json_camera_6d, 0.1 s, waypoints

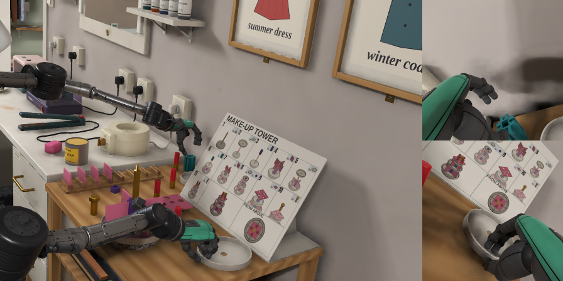R -23 283 1263, 18 85 50, 80 -42 42, 11, tips 15 35 124, 23 61 125, 7 61 126, -10 40 66, -22 39 59. L -72 22 1794, 21 82 53, -62 53 -58, 52, tips 15 -13 125, 24 -80 125, 7 -80 126, -10 -40 66, -21 -39 60. Base. Camera 1432, 11 -94 -32
{"right": {"position": [-0.023, 0.283, 1.263], "rotation": [-0.570, -0.325, 0.754, 0.801, -0.423, 0.424], "gripper": 0.011, "thumb": [0.015, 0.035, 0.124], "index": [0.023, 0.061, 0.125], "middle": [0.007, 0.061, 0.126], "ring": [-0.010, 0.040, 0.066], "little": [-0.022, 0.039, 0.059]}, "left": {"position": [-0.072, 0.022, 1.794], "rotation": [0.758, 0.203, -0.620, -0.617, 0.532, -0.580], "gripper": 0.052, "thumb": [0.015, -0.013, 0.125], "index": [0.024, -0.080, 0.125], "middle": [0.007, -0.080, 0.126], "ring": [-0.010, -0.040, 0.066], "little": [-0.021, -0.039, 0.060]}, "base": [0.000, 0.000, 0.000]}

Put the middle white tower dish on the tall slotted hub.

{"right": {"position": [-0.023, 0.285, 1.264], "rotation": [-0.570, -0.325, 0.755, 0.802, -0.421, 0.424], "gripper": 0.002, "thumb": [0.015, 0.038, 0.125], "index": [0.023, 0.056, 0.125], "middle": [0.007, 0.055, 0.126], "ring": [-0.010, 0.040, 0.066], "little": [-0.021, 0.040, 0.059]}, "left": {"position": [-0.071, 0.023, 1.794], "rotation": [0.752, 0.209, -0.625, -0.624, 0.529, -0.575], "gripper": 0.052, "thumb": [0.015, -0.013, 0.125], "index": [0.024, -0.080, 0.126], "middle": [0.007, -0.080, 0.126], "ring": [-0.010, -0.040, 0.065], "little": [-0.021, -0.039, 0.060]}, "base": [0.000, 0.000, 0.000]}
